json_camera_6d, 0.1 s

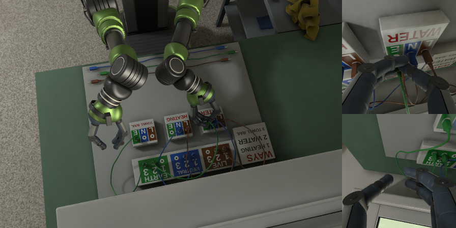R -182 87 825, -4 81 59, 93 -19 32, 18, tips 0 -18 146, 12 17 147, -12 17 147. L 125 24 966, 26 75 60, 97 -18 -18, 0, tips 0 7 143, 12 6 140, -12 -10 145. Base. Camera 992, 4 -28 -96
{"right": {"position": [-0.182, 0.087, 0.825], "rotation": [-0.368, -0.560, 0.742, 0.929, -0.188, 0.319], "gripper": 0.018, "thumb": [0.000, -0.018, 0.146], "index": [0.012, 0.017, 0.147], "middle": [-0.012, 0.017, 0.147]}, "left": {"position": [0.125, 0.024, 0.966], "rotation": [0.028, -0.631, 0.776, 0.966, -0.184, -0.184], "gripper": 0.000, "thumb": [0.000, 0.007, 0.143], "index": [0.012, 0.006, 0.140], "middle": [-0.012, -0.010, 0.145]}, "base": [0.000, 0.000, 0.000]}

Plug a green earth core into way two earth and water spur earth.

{"right": {"position": [-0.182, 0.088, 0.825], "rotation": [-0.369, -0.562, 0.740, 0.928, -0.188, 0.320], "gripper": 0.018, "thumb": [0.000, -0.018, 0.146], "index": [0.012, 0.017, 0.146], "middle": [-0.012, 0.017, 0.147]}, "left": {"position": [0.126, 0.028, 0.983], "rotation": [0.027, -0.641, 0.767, 0.966, -0.179, -0.184], "gripper": 0.000, "thumb": [0.000, -0.026, 0.119], "index": [0.012, 0.019, 0.131], "middle": [-0.012, 0.020, 0.129]}, "base": [0.000, 0.000, 0.000]}
